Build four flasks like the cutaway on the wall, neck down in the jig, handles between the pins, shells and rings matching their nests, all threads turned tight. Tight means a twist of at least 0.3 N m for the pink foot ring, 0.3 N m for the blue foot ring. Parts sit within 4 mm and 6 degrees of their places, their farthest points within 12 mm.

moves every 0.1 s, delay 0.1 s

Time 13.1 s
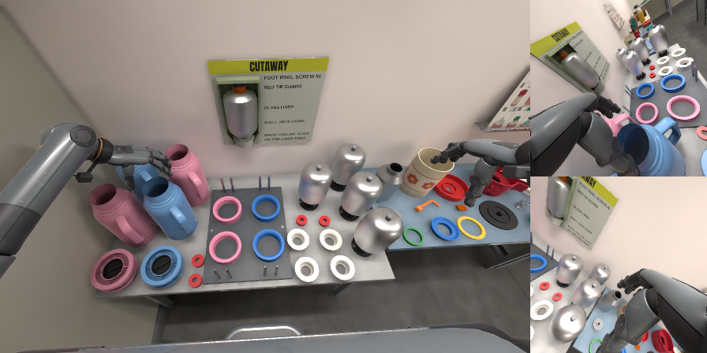C552 R605602327500600500495500600096t517487622i529606623m506607625r482607621e622557213 L413639353501600499416500446093t517507624i529398625m506396625r482397621e385593256

L499527500
L500523500
L500516500
L500509499
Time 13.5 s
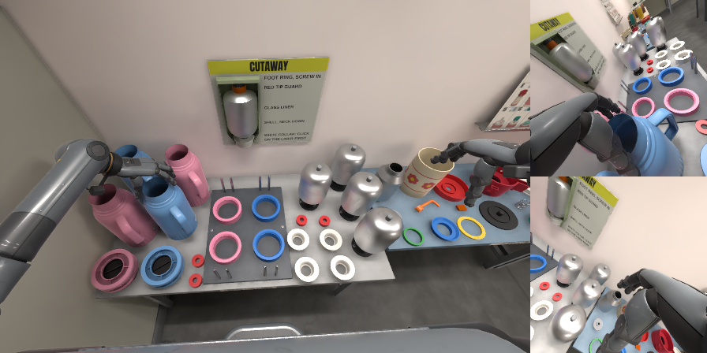C552 R605602327500600500495500600096t517487622i529606623m506607625r482607621e622557213 L413650353501600500416500446094t517509623i529398625m506397625r482398621e387596255

hold
L500500500
hold
hold
Rt500505501i499495501m500494500r500495500 Lt500496501i499506500m500505500r500505500
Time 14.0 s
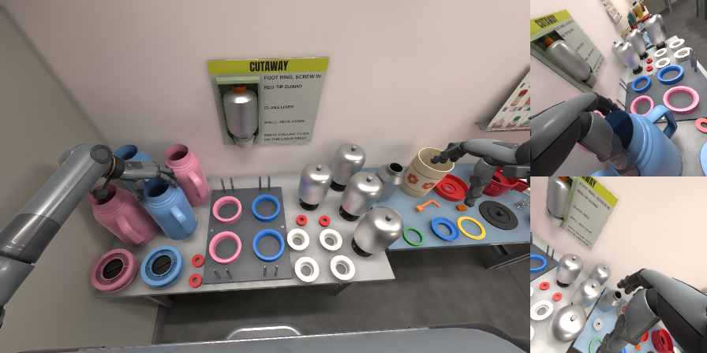C552 R605602327500600500495500600096t517487622i529606623m506607625r482607621e622557213 L413653353500600500416500446094t517509623i529398625m506397625r482398621e388597255

Rt500511502i499489501m500489500r501489500
Ri499489501m500488500r501488500 Lt500496501i499505500m500505500r500505500
Rt500511501i499488500m500488500r501489500 Lt500501500i500501500m500499500r501506500
Rt500511500i499488500m500488500r501488500 Lt500486503i499509501m500504500
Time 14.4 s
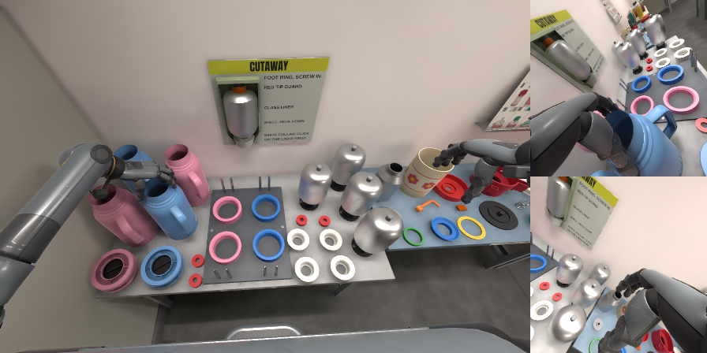C552 R605602327500600500495500600082t517497624i528595625m506596625r483596621e622557213 L413653353500600500416500446089t517507623i528403624m506401625r483403621e388597255

Rt500510500i499489500m500488500r501488500 Lt501470503i499518502m500509500
Rt500510500i499488500m500488500r501489500 Lt501458501i498524501m500513500
Rt500510500i499488500m500488500r501488500 Li498524501m500513500
Rt500509500i499488500m500488500r501488500 Lt502465498i498528499m500516499r500502500
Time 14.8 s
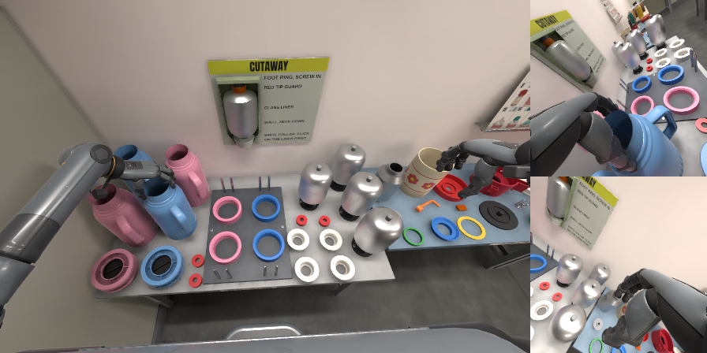C552 R605602327500600500495500600055t517509624i527580625m506581625r484582621e622557213 L413653353501600500416500446077t516497626i528405625m506402625r483407621e388597255

Rt500509500i500495500m500493500r501490500
Rt500509500i500495500m500495500 Li498528499r500502500
Rt500502499i500496499
Rt501514497i499488498m500493499
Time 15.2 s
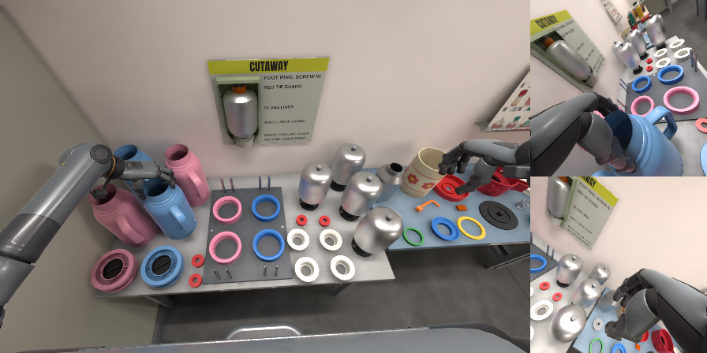C552 R605602327500600500495500600035t517520624i526571625m506572625r485570621e622557213 L413653353501600500416500446077t515498625i528406625m506403624r483409621e388597255

Rt500503500i500499500m500498500
Rt500510498i500496499m500497499
Rt499497501i500505501m500502500
R497500504501499501500 L500494500
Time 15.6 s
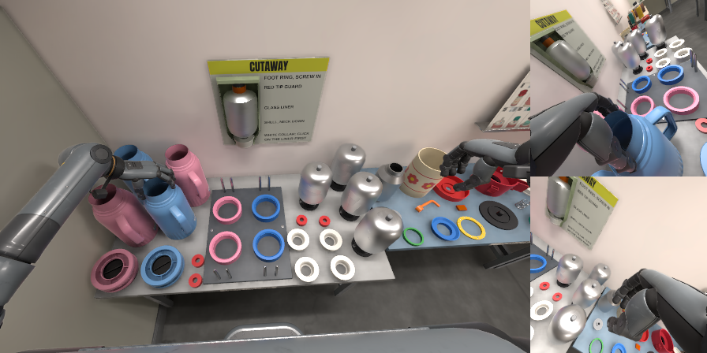C552 R605602327500600500495500600022t517528623i525566624m506568624r485570621e622557213 L413653353501600500416500446077t515498625i528406625m506403624r483409621e388597255

R493500511504497503500e501511507 L500485500
R487500520507494505500e502515511 L501480501497498497500t504465499m500515500
R483500528509492507500e503512518 L504482501493495493500
R480500532511490508500e504504521 L506485502490493491500
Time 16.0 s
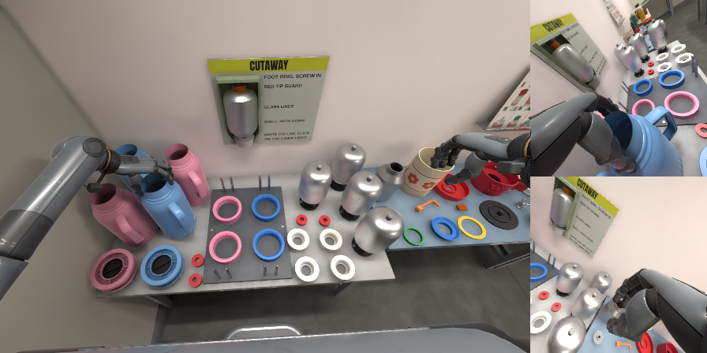C552 R601602334494600507489492599029t517524623i526569625m506569624r485570621e623560216 L413646353504600497417501444077t516498625i528406625m506403625r483409621e387596256

R479500534512489508500 L508489502488492490500
R478500533512489509500 L508488502488491489500
R478500531512490509500 L509487502488491488500
R478501528513490509500 L510488501488491488500
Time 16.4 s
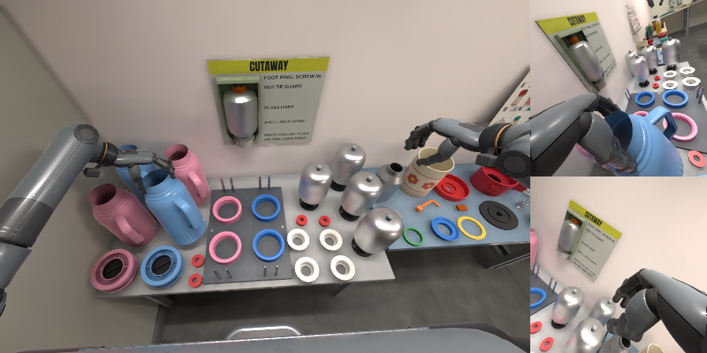C552 R591602348480595522476474593029t517524623i526569625m506569624r485570621e625561226 L417641353520596481425502434077t516498625i528406625m506403625r483409621e388595260

R477501525513489509500 L510489501488491489500
R476501522513489509500 L510489501488491489500
R474501519512490509500 L510489501487491489500
R472501515512490509500 L510489501487491489500
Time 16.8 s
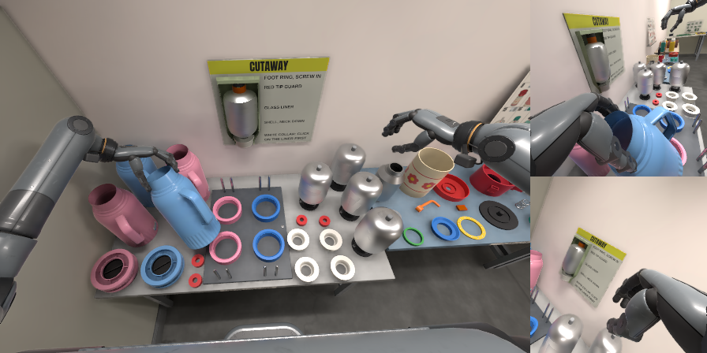C552 R580602360463587534466453582029t517524623i526569625m506569624r485570621e624567235 L422636353539586468435501424077t516498625i528406625m506403625r483409621e389595263

R471501511512489509500 L510489501488491489500
R470502507512489509500 L510490500488491489500
R470502502512489509500 L510490500488491489500t505465499m499515500
R471501498512489509500 L510490500488491488500
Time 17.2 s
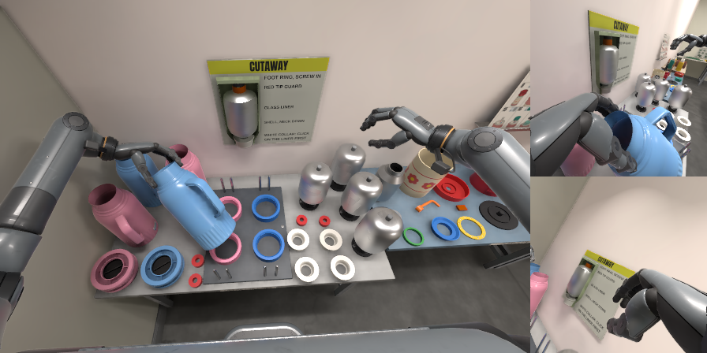C552 R567602364446574541461435566029t517524623i526569625m506569624r485570621e618586241 L427631353556572459446495416077t516498625i528406625m506403625r483409621e391595265

R472501496512489509500 L510491500488491488500
R473502493512489509500 L511491499488492489500
R475502491512489509500 L511491499488492489500
R476502489512489509500e475522505 L511490500488491489500
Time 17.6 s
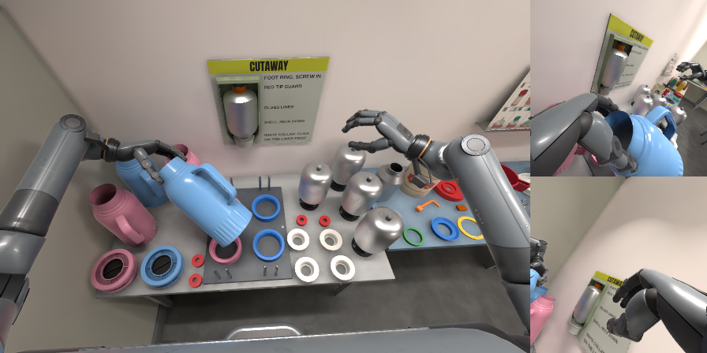C552 R554602362430558543462420546029t517524623i526569625m506569624r485570621e606603244 L433626353572553456456487411077t517498625i528406625m506403625r483409621e392597265

R477502488511489508500 L511490500488491489500
R478502487511489508500 L511491499488491489500
R479502486512489509500 L511491499488491489500
R480502486512489509500 L511490499488491488500
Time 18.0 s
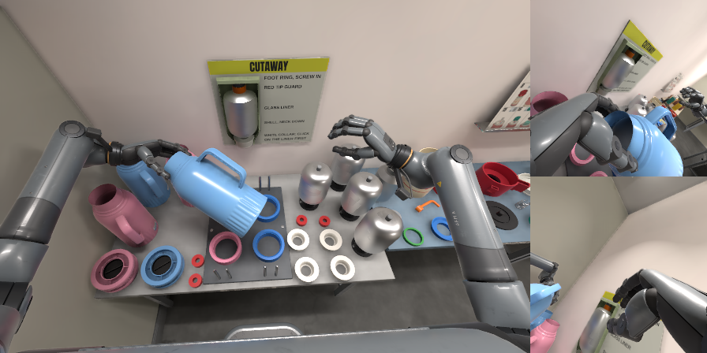C552 R544602357417540539467409524029t517524623i526569625m506569624r485570621e595612247 L438621353585533459465477409077t517498625i528406625m506403625r483409621e393599262

R480501486512489509500 L511491499488491488500t502465499
R481502486511488509500 L512491499488491489500e499505488
R481502486511488509500 L512491499488491489500
R482501487512489508500 L512491499488491489500
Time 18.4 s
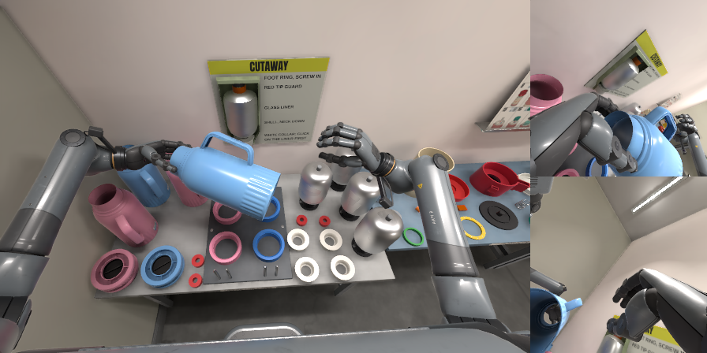C552 R535602350407522530478403502029t517524623i526569625m506569624r485570621e585617250 L443616353594511467473465410077t517498625i528406625m506403625r483409621e393602257

R482502488512489508500 L512491498488491488500
R482502489511489508500 L511491498489491489500
R484501489510490508500 L511491499489492490500
R487501491508492506500 L509492499491494491500
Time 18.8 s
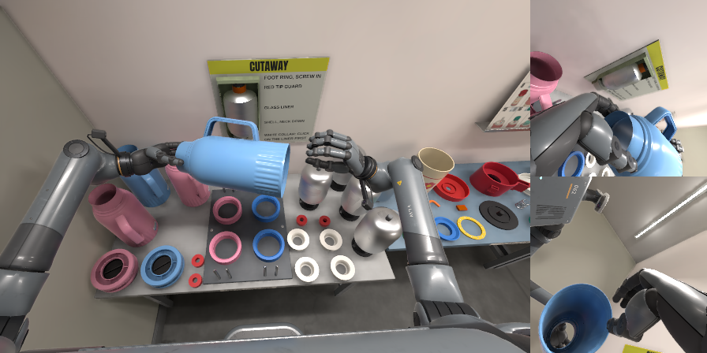C552 R527603345402506517491402482029t517524623i526569625m506569624r485570621e577619256 L448612353598491480478453414077t516498625i528406625m506403625r483409621e394605251

R491501494506494504500 L507495499494495494500
R495501497504496502500 L504498499497497496500
hold
hold
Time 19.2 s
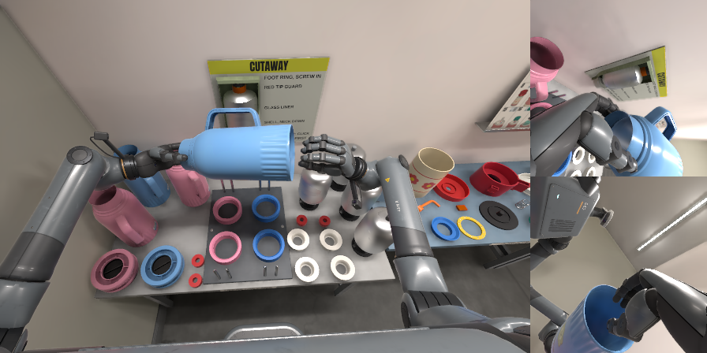C552 R523603342400499510498404473029t517524623i526569625m506569624r485570621e573619260 L451609353597482487479448417077t516498625i528406625m506403625r483409621e394606248

hold
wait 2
R488501499499501501500t500495500i501506500m500505500r500505500e498501497 L500499500
R476504498499502501500t500489500i501511500m500511500r499511500
R471505500t500484500i501516500m500516500r499515500
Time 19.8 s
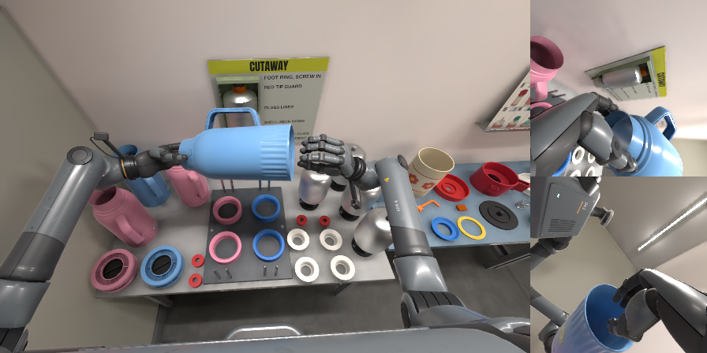C552 R521603342401499510499403474030t517523623i526570625m506570624r485571621e573620260 L451609353597482487479448417077t516498625i528406625m506403625r483409621e394606248

R472505503t500482500i502517500m500518500r498517500 Lt503466499m499515499
R478504503t500479500i502518500m500518500r498518500
R486503502t501475497i502518499m500518500r498517500
R494501501t501475495i501515499m500516500r499516499
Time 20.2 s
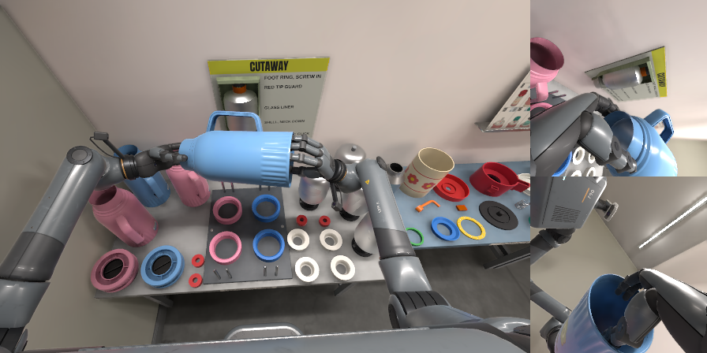C552 R510605343401498511499403474070t516504624i528590625m506591624r484591622e568621261 L451610353598482487480448417077t515498625i528406625m506403625r483409621e394606248

Rt502477492m500511500r499515499
Rt502477491i500504499m500510499r498516497 Lt506466499i498527499m499516500r500506500
Rt503477491i500503499m500510499r498518496
Rt504473491i500504499m500512498r498519495
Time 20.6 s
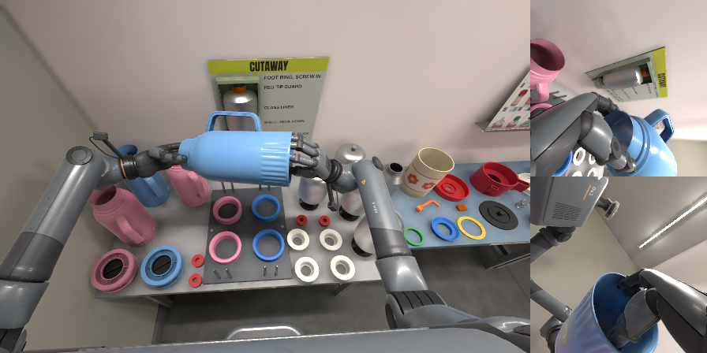C552 R509605343401498512499403474085t516500624i529603624m506600626r483597624e567621261 L450610353598483488480448417077t515498625i528406625m506403624r484410621e394606248

Rt504471490i500505498m500513497r498520494 Lt506466499i498527499m499516500r500502500
Rt504470490m500513497r498520493
R500501500t505471489i501505498m500514497r498521492 Lt506466499i498527499m499516500r500501500
Rt505470488i501506498m500515496r498522492 Li498527499m499516500r500502500
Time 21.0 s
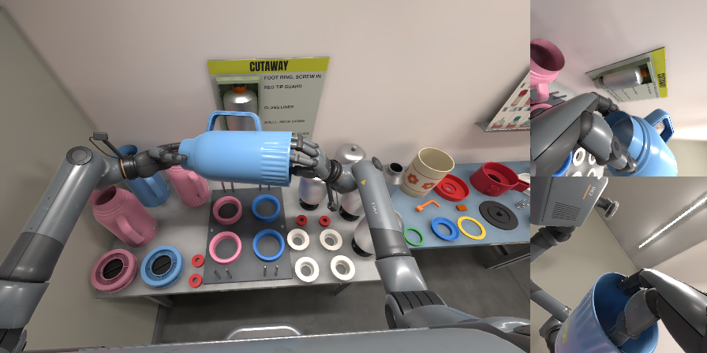C552 R509605343401498512499403475089t516497624i529603624m506602626r483599624e567621261 L450610353598483488480448417077t516498625i528406625m506403624r484410621e394606247

R499501500t506469487i500504499m500515496r498523491 Li498527499m499515500
Rt506467486i500502500r498524490 Li498527499m499515500
R499501500t506464484m500514495r498525489 Li498527499m499515500
Rt505462483r497525488 Lt505467499i498527499m499515500r500501500
R500501500t505461482r497526488 Li498527499m499515500
